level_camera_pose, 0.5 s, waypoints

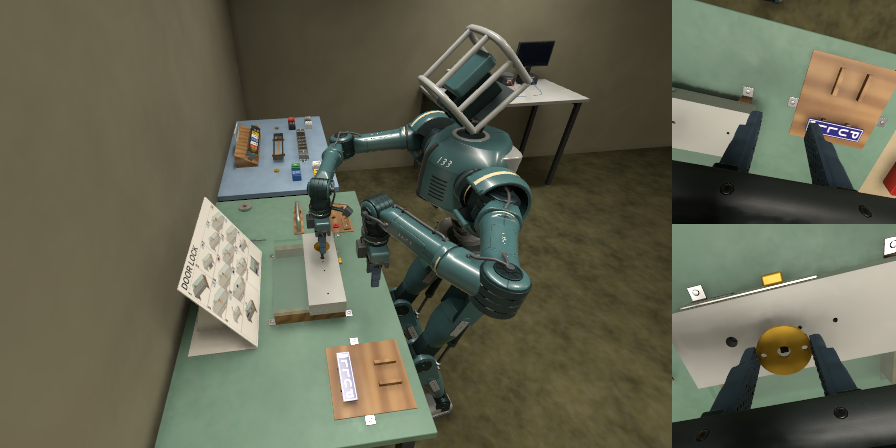R -56 743 903, -1 100 -1, 14 -1 -99, 50. L 87 660 673, 0 100 0, 14 0 -99, 42. Base. Camera 887, -1 59 81, 100 1 0
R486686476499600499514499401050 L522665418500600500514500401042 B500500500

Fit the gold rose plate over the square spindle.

R486689476499600499514499401040
